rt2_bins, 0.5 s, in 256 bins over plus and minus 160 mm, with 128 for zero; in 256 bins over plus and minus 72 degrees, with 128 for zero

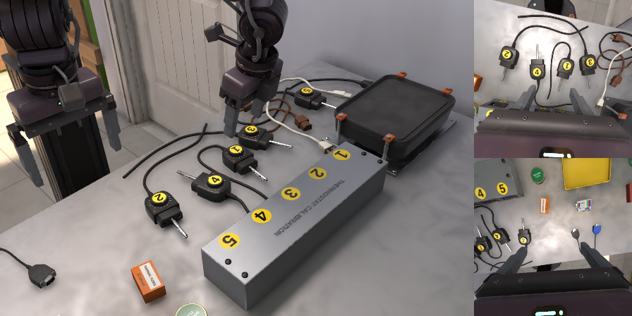R 513 -157 230, 0 0 -100, 0 -100 0, 110. L 521 149 160, -22 -4 -97, -19 98 0, 68. Camera 1080 -308 645, -62 48 -62, 64 77 -4

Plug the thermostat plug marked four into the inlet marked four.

0 128 128 128 128 128 128 0 117 81 69 126 139 137 96
